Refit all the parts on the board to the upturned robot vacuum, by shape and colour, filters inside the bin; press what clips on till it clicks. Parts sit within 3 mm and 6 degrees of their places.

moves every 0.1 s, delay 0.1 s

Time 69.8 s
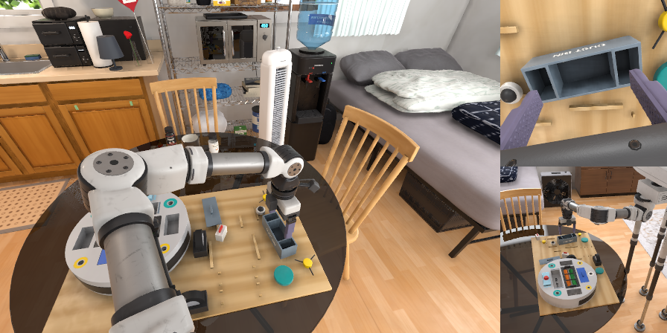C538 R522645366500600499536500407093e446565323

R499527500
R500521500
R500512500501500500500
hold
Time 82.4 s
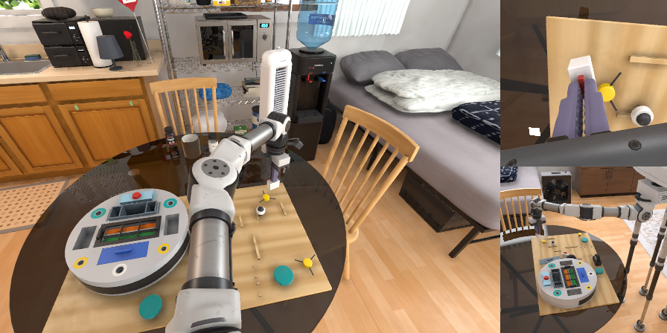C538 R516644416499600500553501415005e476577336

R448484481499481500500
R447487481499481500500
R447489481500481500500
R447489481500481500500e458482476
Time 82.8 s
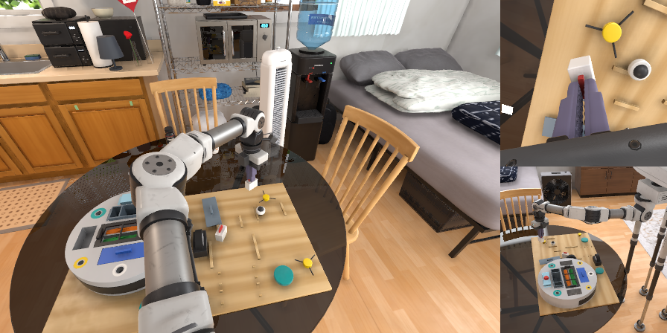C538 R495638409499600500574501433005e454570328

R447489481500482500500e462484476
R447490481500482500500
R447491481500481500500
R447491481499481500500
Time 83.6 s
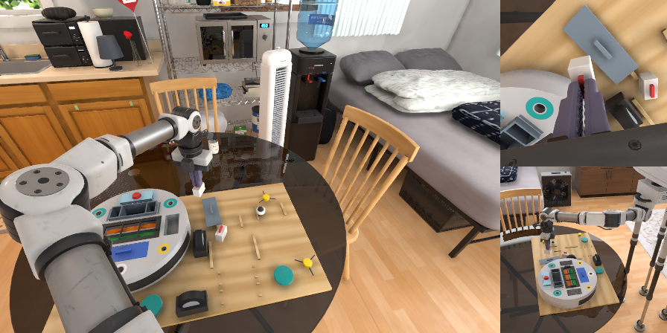C538 R451631392499600500598501481005e428561306

R446495480500481500500
R447497481500481500500
R450500483499483501500
R456502485499485501500
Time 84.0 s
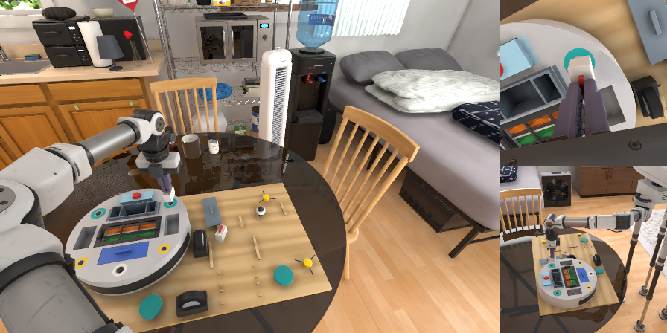C538 R427630384498600499599502510005e421560296

R468506488500489500500
R479508492500492500500
R491506496
R497503499
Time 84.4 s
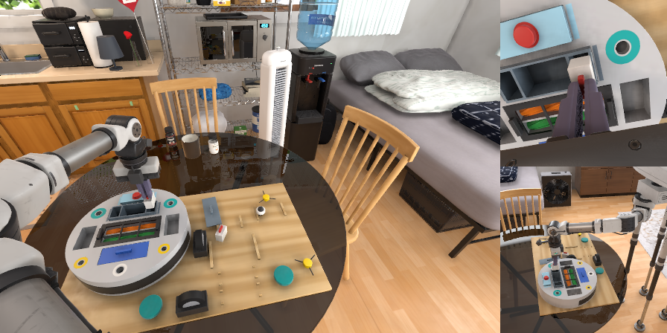C538 R419632381498600499598502520005e418561292

hold
hold
R500503500
R500506500
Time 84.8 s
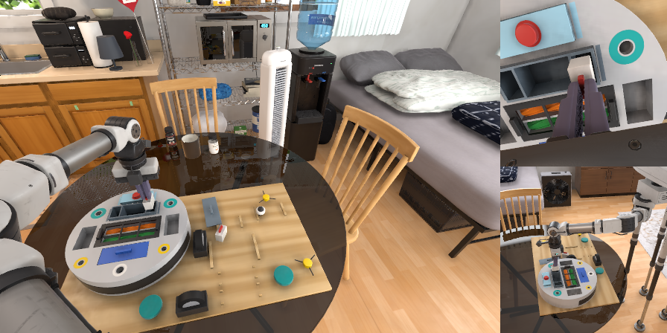C538 R419632381498600499598502519005e418561292

R500508500
R500509500
R500510500
R500511500
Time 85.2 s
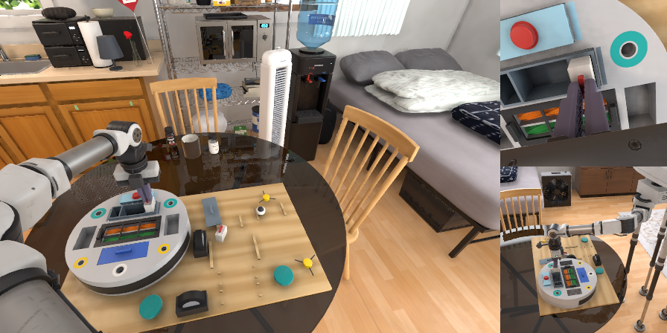C538 R419636381498600499598502519005e417563293

R500512500
R500513500
R500514500500500500500
R500515499
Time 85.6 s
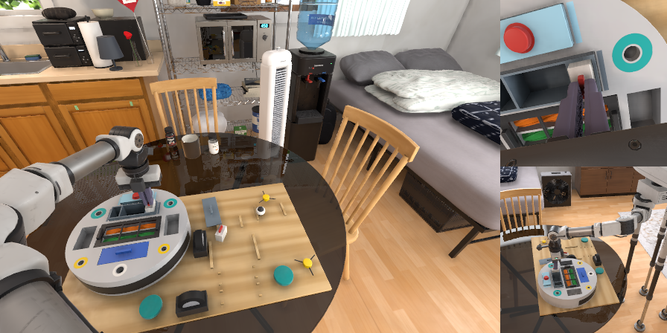C538 R419640381498600499598502519005e417565293

R500515499
R500513499
R500509500
R500506500
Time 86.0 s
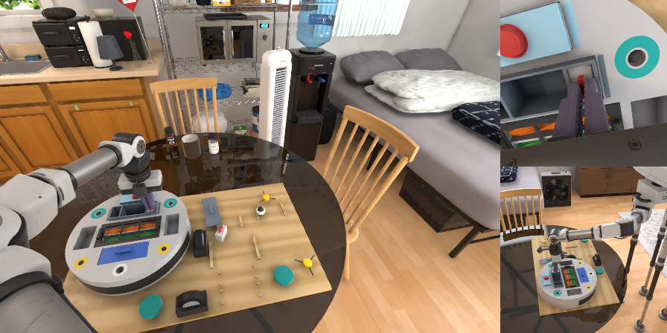C538 R419644381498600499598502519005e417566293

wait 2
R500502500
R500500500500500500510
R500500500500500500508
hold
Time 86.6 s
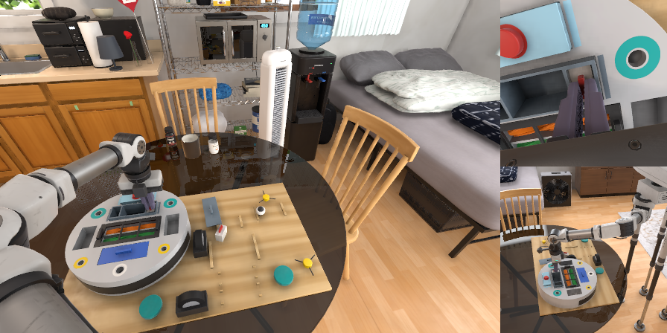C538 R419643381497600499598503519005e417566293

hold
R503499501
R502496501500500499500
R501492501500500499488
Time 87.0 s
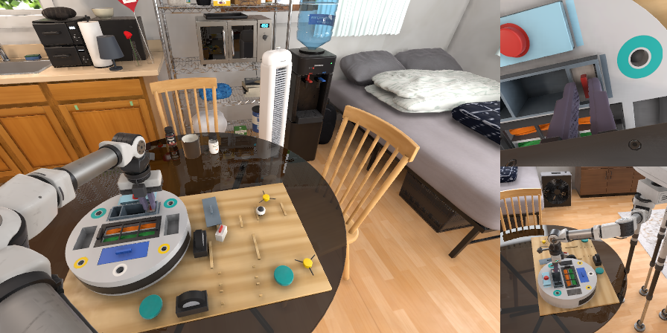C538 R419643381497600499598503519012e417566293

hold
hold
hold
hold
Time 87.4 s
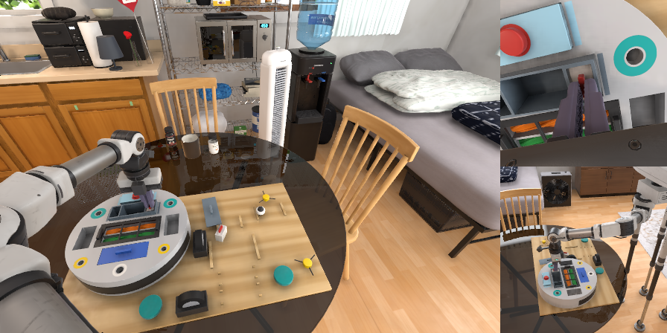C538 R419642381498600499598502519005e417565293

R500505500
R500511500
R500514500
R500515500
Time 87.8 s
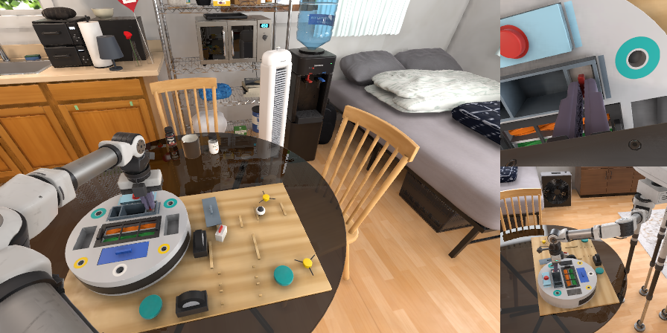C538 R419644381498600499598502519005e417567294

R500514500
hold
hold
hold
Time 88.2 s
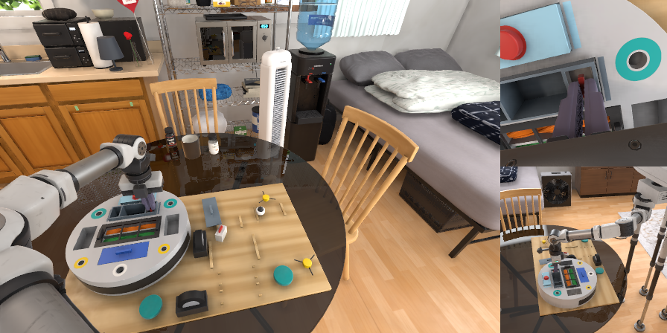C538 R419644382498600500598502519005e417567294

hold
hold
hold
hold
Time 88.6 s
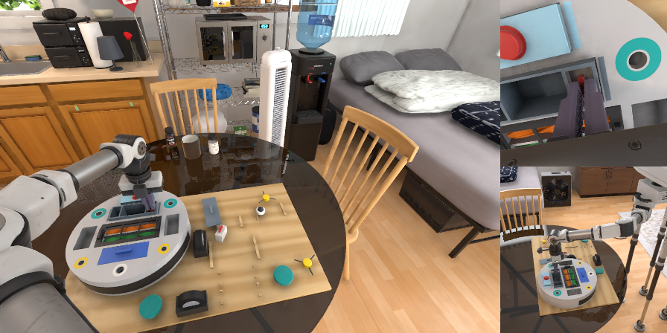C538 R419644382498600500598502519005e417567294

hold
hold
hold
hold
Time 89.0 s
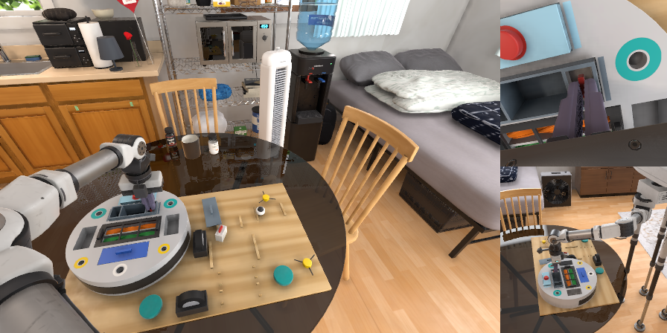C538 R419644382498600500598502519005e417567294

hold
hold
hold
hold
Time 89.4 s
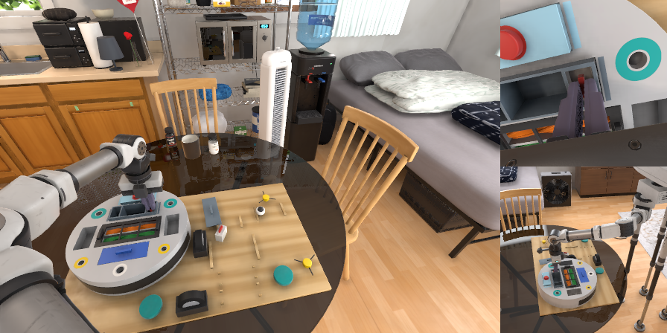C538 R419644382498600500598502519005e417567294

hold
hold
R502498500
R507485499500502500500
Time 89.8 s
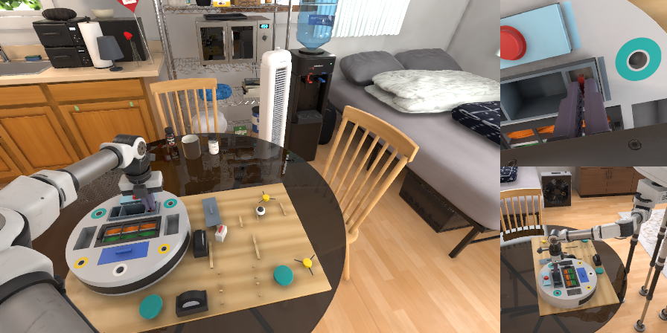C538 R419644381498600499598502519005e417567294

R519478496500505500500
R533481492500507499513
R551491489499511498500
R560500485498514497500
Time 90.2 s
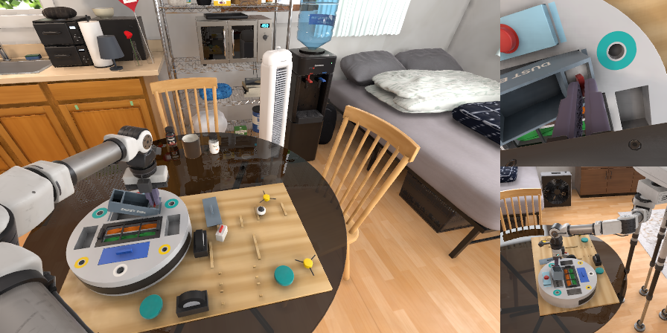C538 R431638379497600500599503511000e417561292

R558505486499514498500
R557508486499514498500
R558510487499514499500
R557511487500514499500
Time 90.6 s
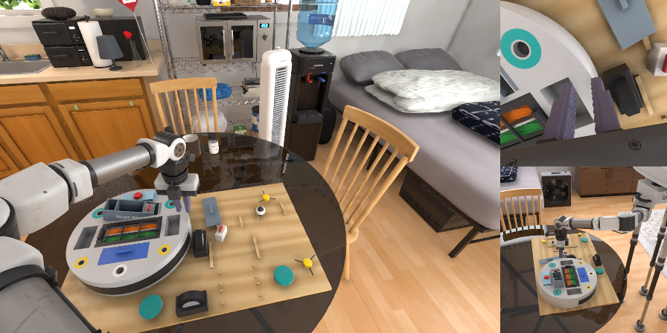C538 R454640373498600500600502491018e419559294

R552512488500512499500
R546511489499511499500
R535511492499508499500
R523510494500505499500
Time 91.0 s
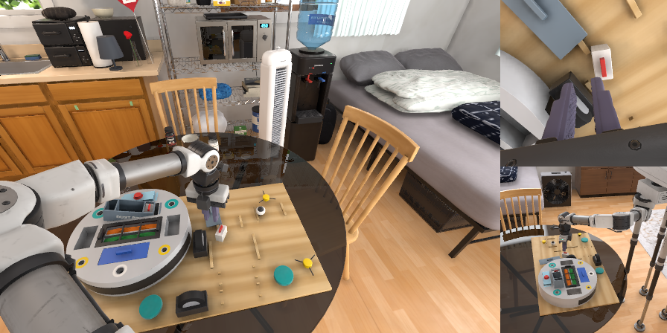C538 R473645369499600499597501475018e422560299

R511507497
hold
hold
hold
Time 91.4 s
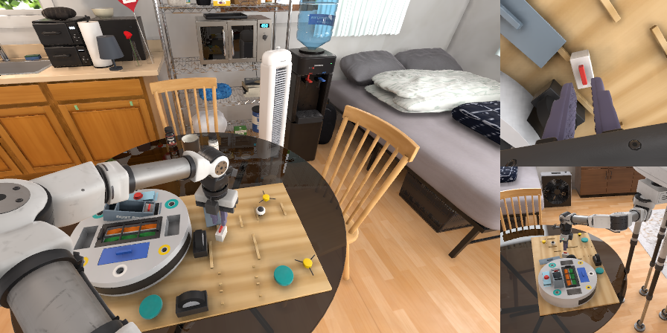C538 R476647368500600500596500474018e423561300

hold
hold
R499510500
R499520499
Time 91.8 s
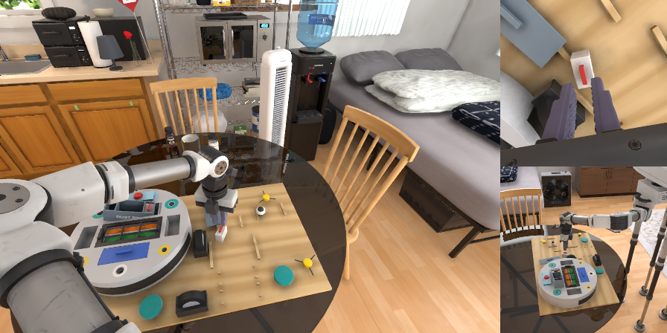C538 R476649368500600500596500474018e423562301

R500522499
R501516500
R500509500
hold
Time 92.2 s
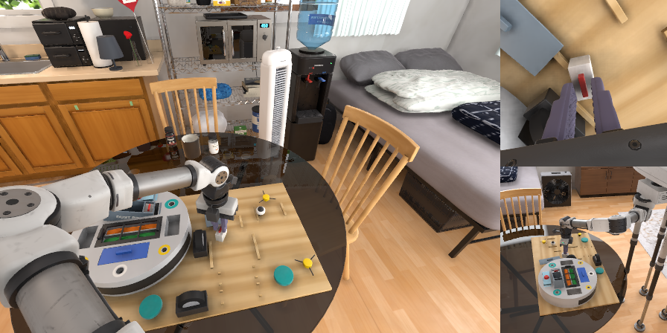C538 R476655368500600500596500474018e423566302

hold
R500500500500500500482
hold
hold
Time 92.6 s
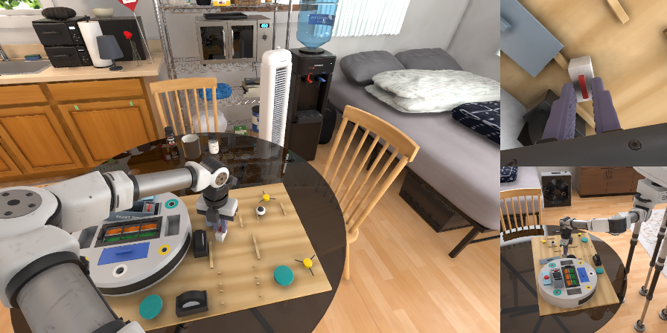C538 R476655368500600500596500474018e423566302

hold
hold
hold
hold
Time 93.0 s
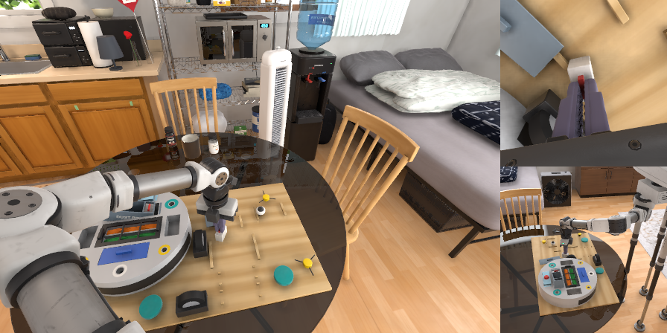C538 R476655368500600500596500474005e423566302

hold
hold
hold
hold
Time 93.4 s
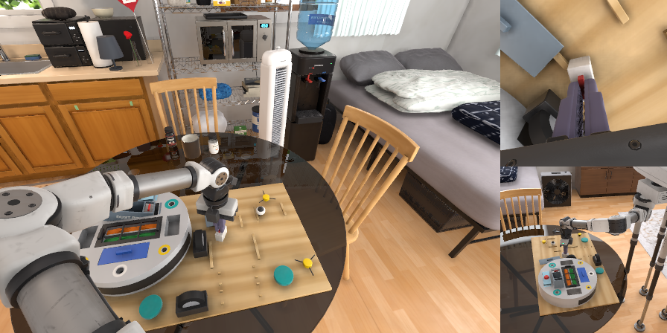C538 R476655368500600500596500474005e423566302

hold
R499491500
R498480500
R492468501500499500500
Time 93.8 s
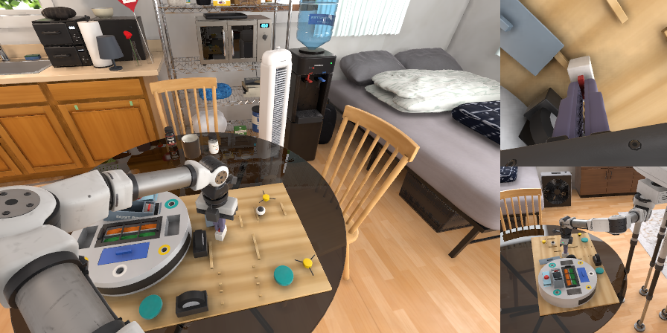C538 R475651368500600500596500474005e423564301

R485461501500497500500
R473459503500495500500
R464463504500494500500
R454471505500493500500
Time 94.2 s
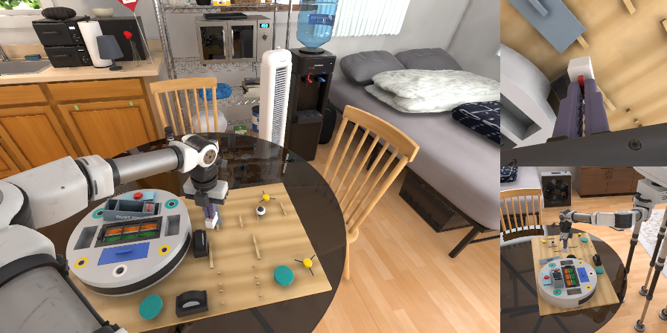C538 R463634369500600500598500481005e420556294

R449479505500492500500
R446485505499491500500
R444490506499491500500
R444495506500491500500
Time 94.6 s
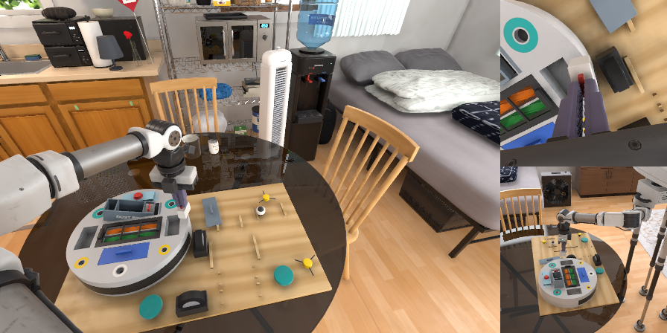C538 R441628371501600499600499493000e417555287

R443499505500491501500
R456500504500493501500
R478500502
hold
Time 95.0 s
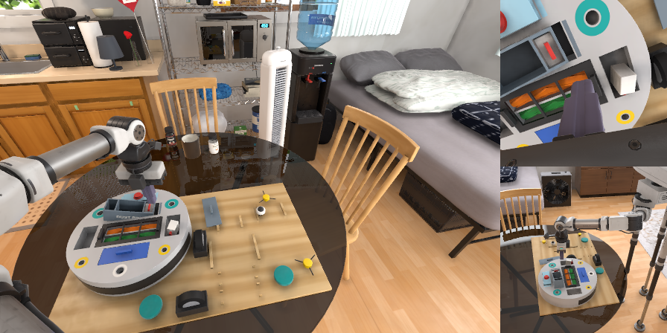C538 R427628372500600499600500501000e415557284

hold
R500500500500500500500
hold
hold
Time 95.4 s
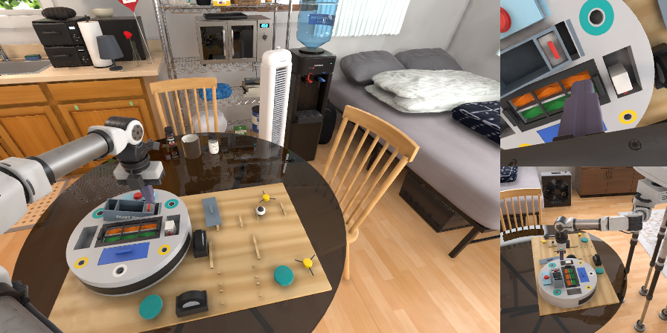C538 R427628372500600499600500501000e415557284

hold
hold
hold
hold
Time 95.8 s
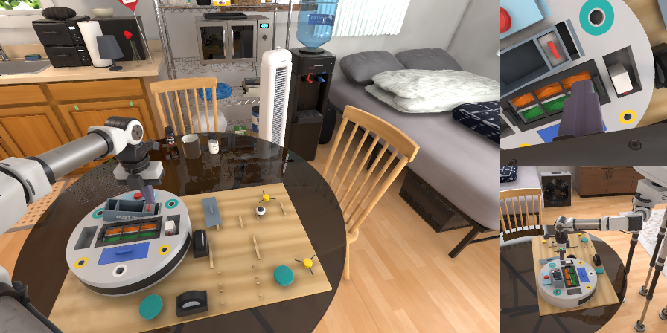C538 R427628372500600499600500501000e415557284

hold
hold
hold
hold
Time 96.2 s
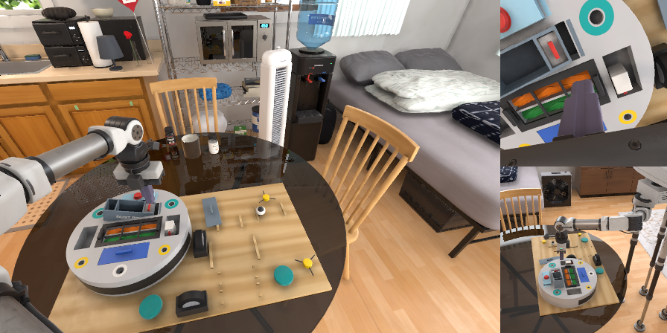C538 R427628372500600499600500501000e415557284

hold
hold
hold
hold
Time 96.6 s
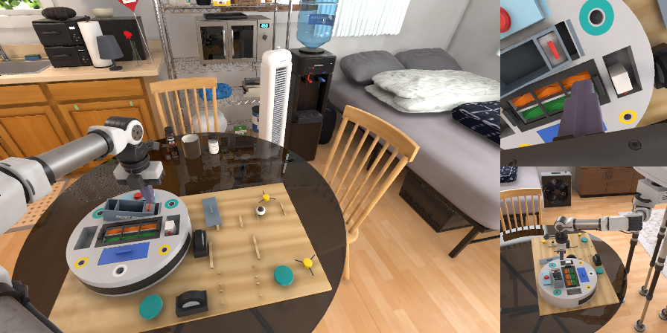C538 R427628372500600499600500501000e415557284

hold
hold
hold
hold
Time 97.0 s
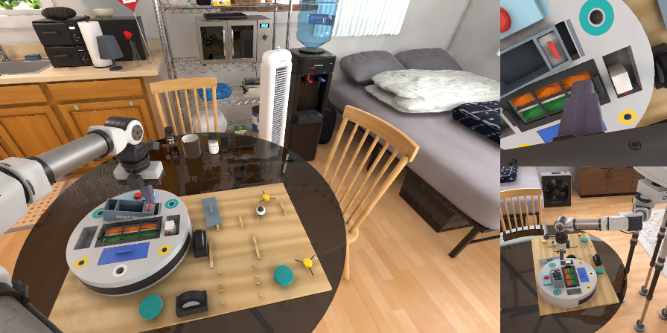C538 R427628372500600499600500501000e415557284

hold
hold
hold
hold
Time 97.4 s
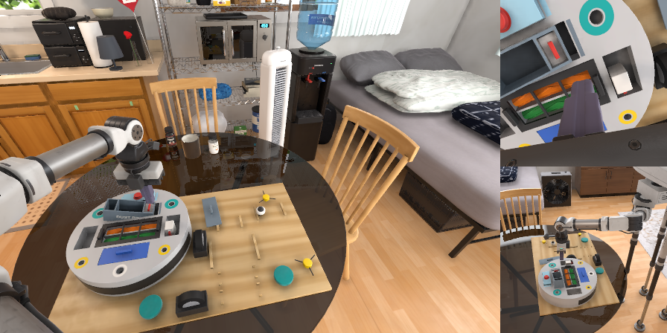C538 R427628372500600499600500501000e415557284

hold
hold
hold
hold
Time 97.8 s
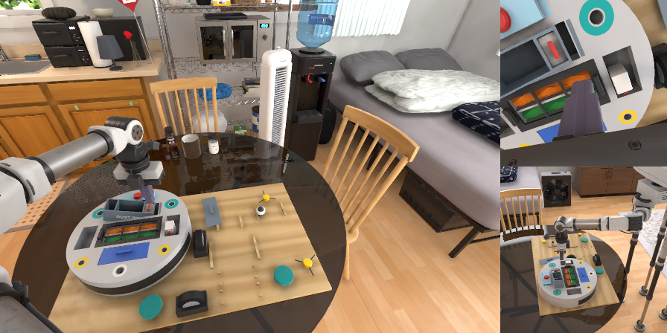C538 R427628372500600499600500501000e415557284

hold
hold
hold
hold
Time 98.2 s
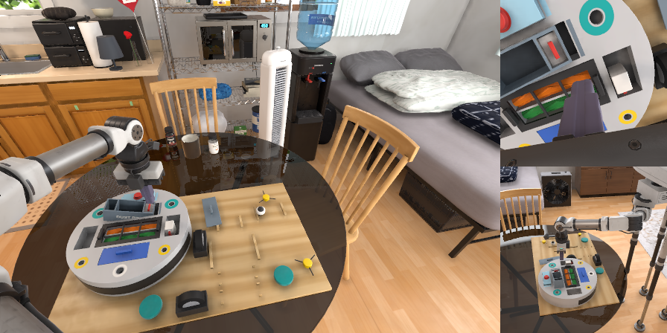C538 R427628372500600499600500501000e415557284

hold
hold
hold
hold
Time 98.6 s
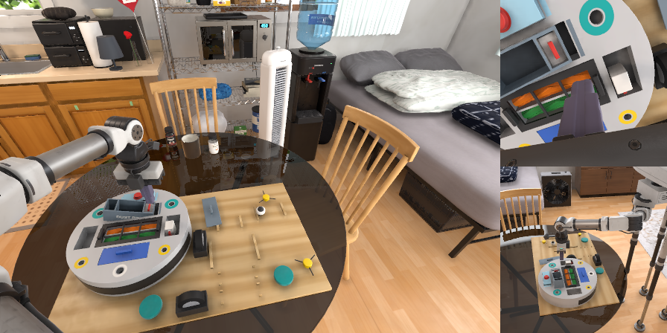C538 R427628372500600499600500501000e415557284

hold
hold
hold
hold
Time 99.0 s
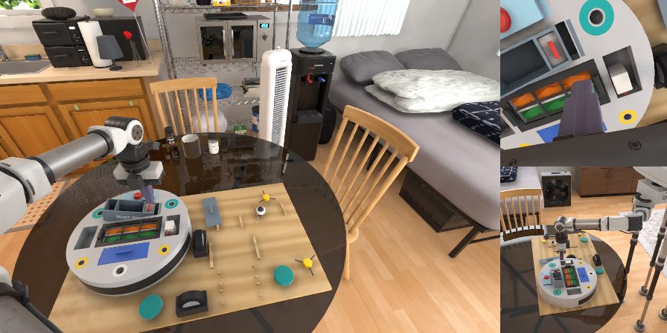C538 R427628372500600499600500501000e415557284

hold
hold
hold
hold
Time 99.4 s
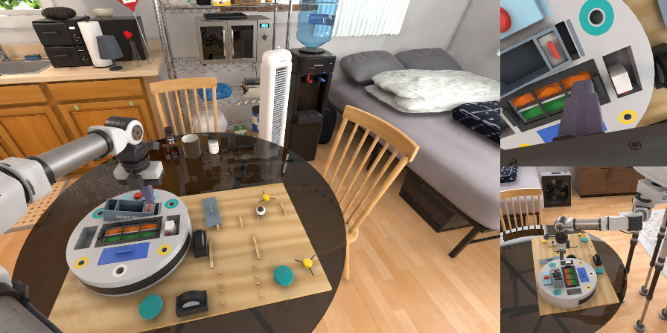C538 R427628372500600499600500501000e415557284

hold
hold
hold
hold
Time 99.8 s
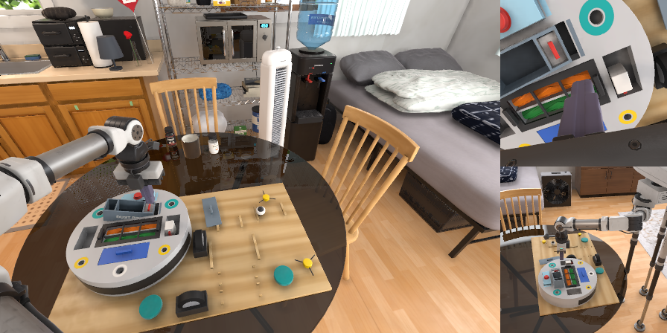C538 R427628372500600499600500501000e415557284

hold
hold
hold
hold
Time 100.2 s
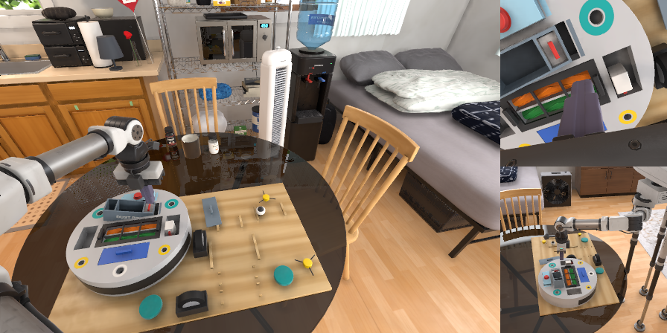C538 R427628372500600499600500501000e415557284

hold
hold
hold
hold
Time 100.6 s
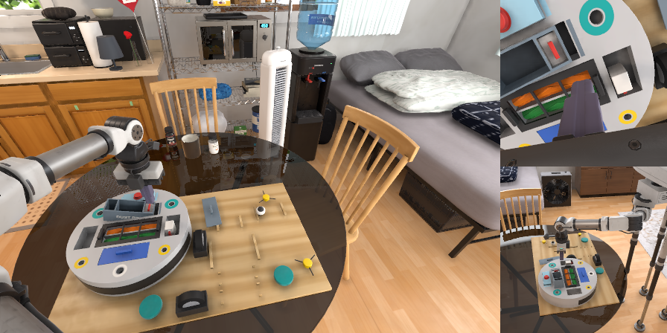C538 R427628372500600499600500501000e415557284

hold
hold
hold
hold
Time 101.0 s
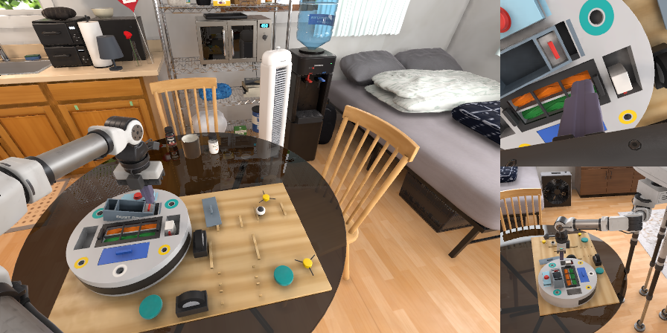C538 R427628372500600499600500501000e415557284

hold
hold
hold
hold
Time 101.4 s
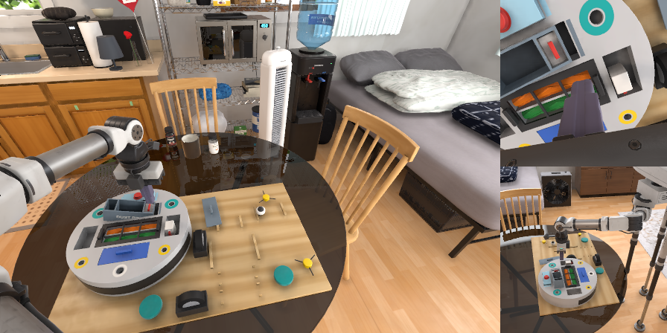C538 R427628372500600499600500501000e415557284

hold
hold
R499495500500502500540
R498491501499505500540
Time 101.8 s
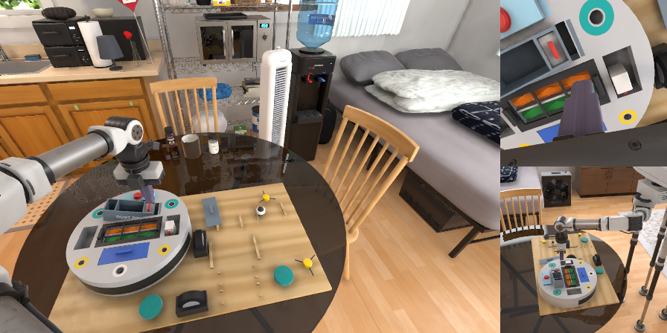C538 R427627372500600499600500500000e415557284

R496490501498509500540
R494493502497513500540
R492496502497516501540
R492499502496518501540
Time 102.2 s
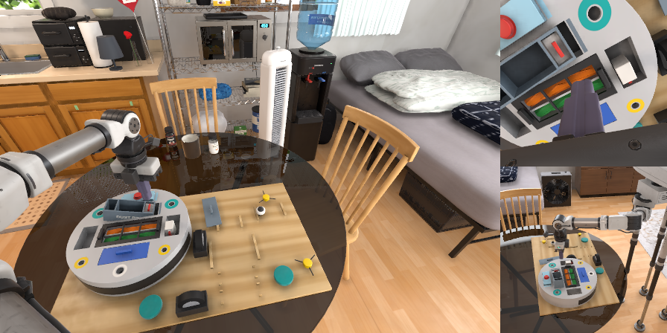C538 R424624373500600496599500483000e416557286

R492500502496519501540
R492502502496519501540
R491503502497519502540
R491503502497519502540
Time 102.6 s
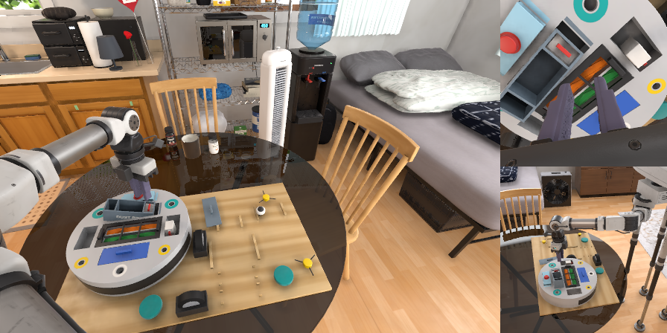C538 R421625374496599491590499457038e417558290

R491503502497519503500
R491503502497519503500
R491504502497519503500
R491504503497519502500
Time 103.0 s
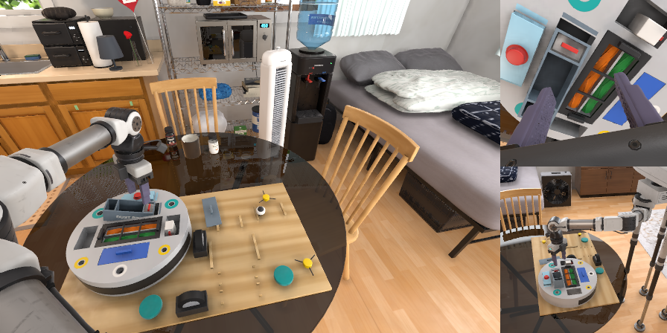C538 R417626375489599488573500432063e418559292

R490505503497519503500
R490505503498519503500
R491505503498519504500
R491504503498519504500
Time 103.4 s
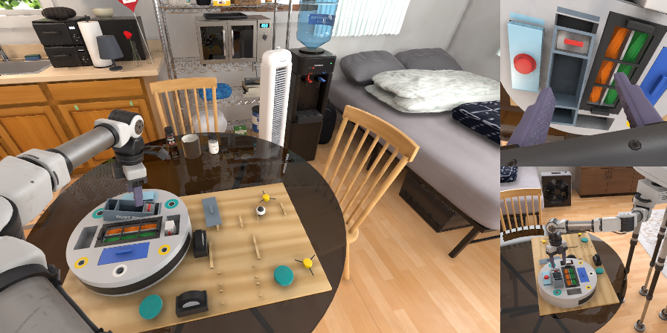C538 R413628376482598489555500416063e419560293

R491505504498518504500
R491505504499518503500
R492506504499517503500
R492505503499515503500
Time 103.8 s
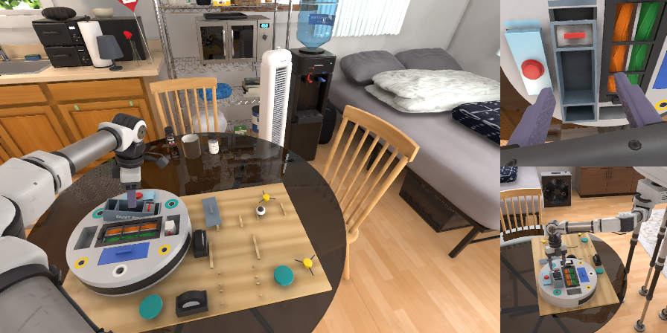C538 R409630377475597492531500405063e418561293

R494505502500512503500
R496505501500508502500
hold
R499501501500501500500
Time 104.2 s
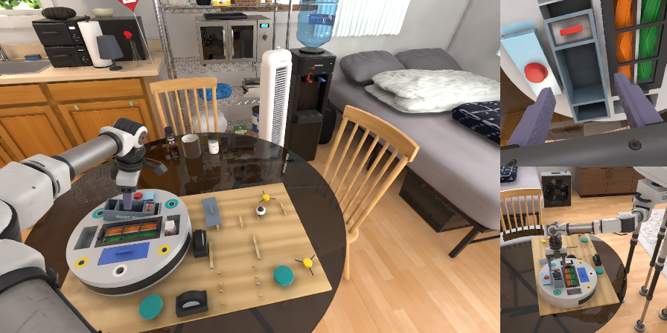C538 R408632378472596495519500402063e418561293

R500500500
hold
hold
hold
